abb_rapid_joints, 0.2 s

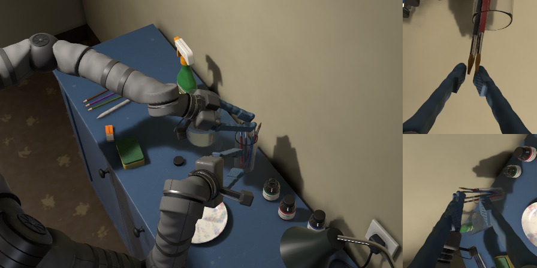R joints 30 17 27 135 158 150 2, 524 -369 1121, 84 18 -52, -42 -40 -81, 30. L joints 89 -5 -97 69 -153 47 49, 692 -267 1042, 68 -54 -49, 64 77 5, 13. Camera -57 -838 2131, 45 45 -77, 69 -72 -2
T_ROB_R: MoveAbsJ [30.2,16.9,27.4,135.0,157.7,150.2,1.8], vmax, fine, tool0;
T_ROB_R: g_MoveTo 30.4;
T_ROB_L: MoveAbsJ [88.9,-5.3,-97.4,69.0,-153.0,46.9,48.5], vmax, fine, tool0;
T_ROB_L: g_MoveTo 13.0;

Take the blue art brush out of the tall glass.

T_ROB_L: MoveAbsJ [86.3,-6.0,-97.7,67.0,-155.5,45.3,49.7], vmax, fine, tool0;
